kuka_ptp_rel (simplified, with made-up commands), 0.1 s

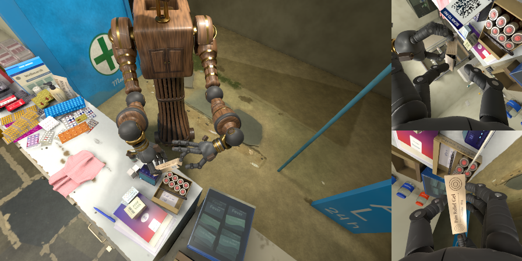R joints 61 -8 64 14 -104 -160, 763 -79 224, 31 34 -89, -95 17 -26, 31, tips 0 -25 145, 23 24 146, 0 24 147, -23 23 146. L joints 63 0 50 -119 90 84, 773 32 264, 18 -88 -44, 43 48 -77, 29, tips 0 24 145, 23 -103 129, 0 -23 146, -23 -102 129. Torso joints 789. Camera 1049 -4 978, -51 12 -85, 15 99 5

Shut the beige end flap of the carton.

R: PTP_REL {A1 0.03, A2 0.03, A3 0.13, A4 0.04, A5 -0.12, A6 0.02}
R: GRIP(16.5)
L: PTP_REL {A1 0.06, A2 -0.05, A3 -0.55, A4 -0.04, A5 -0.28, A6 -0.46}
L: GRIP(29.1)
